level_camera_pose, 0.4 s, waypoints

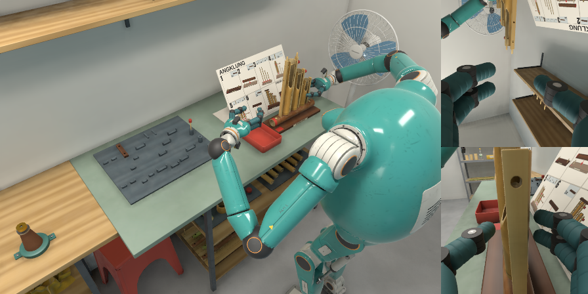R 386 836 1339, -85 6 -53, -53 -1 85, 40, tips 0 -29 145, 12 28 147, -12 28 146. L 94 669 951, 48 1 88, -88 0 48, 40, tips 0 29 145, 12 -28 147, -12 -28 147. Base. Camera 961, -1 66 75, 100 2 0
R597709585415506447447499585040t500500500i500500500m500500500 L524667488548501588412500548040t500500500i500500500m500500500 B500500500

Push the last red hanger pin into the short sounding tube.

R606708590415506447447499585040i500499500m500499500 L524667488548501588412500548041t500501500
